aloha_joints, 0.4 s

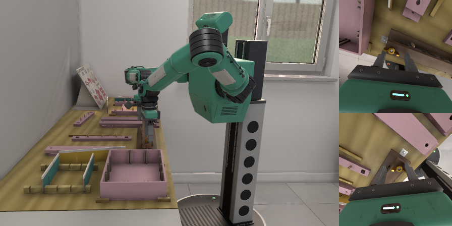R joints 80 38 -81 132 -94 97 -31, 401 -115 83, 1 0 -100, -84 -54 -1, 53. L joints -55 140 48 128 102 -60 74, 444 187 83, 0 -1 -100, -1 -100 1, 53. Torso joints 520. Base. Camera 718 1371 506, -28 -92 -25, -96 28 4
[-0.957, 2.442, 0.830, 2.229, 1.780, -1.051, 1.289, 0.48, 1.396, 0.669, -1.409, 2.298, -1.648, 1.700, -0.533, 0.48, 0.520, 0.000, 0.000, 0.000]

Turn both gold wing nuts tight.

[-0.958, 2.442, 0.827, 2.222, 1.779, -1.054, 1.281, 0.49, 1.397, 0.668, -1.409, 2.297, -1.645, 1.701, -0.533, 0.48, 0.520, 0.000, 0.000, 0.000]
